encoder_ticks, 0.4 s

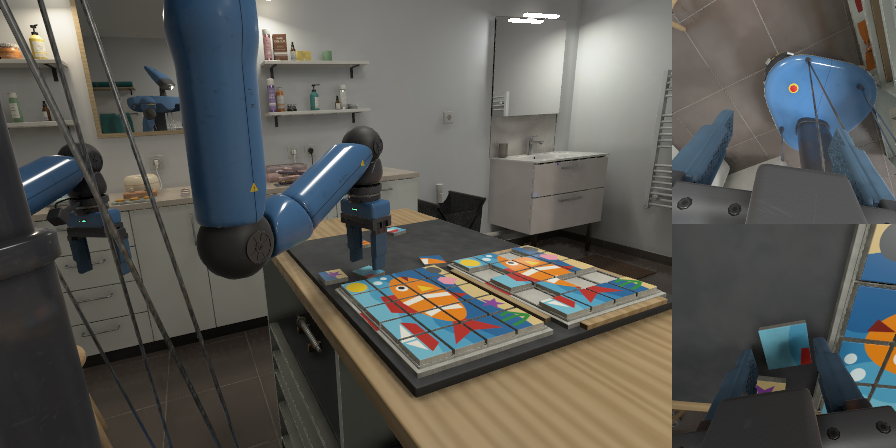R joints 23 -9 125 0 -114 14, 343 -328 911, 2 -1 -100, -60 -80 -1, 56. L joints 1 -32 140 0 -109 -1, 235 217 911, 0 0 -100, 0 -100 0, 94. Torso joints 733. Base. Camera -368 -460 1172, 93 25 -25, 25 -97 -6
2313,1941,3465,2050,754,2206,56,2057,1690,3642,2051,812,2039,94,733,0,0,2048

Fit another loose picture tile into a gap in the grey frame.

2314,1942,3430,2051,774,2206,56,2057,1689,3643,2051,812,2039,94,733,0,0,2048
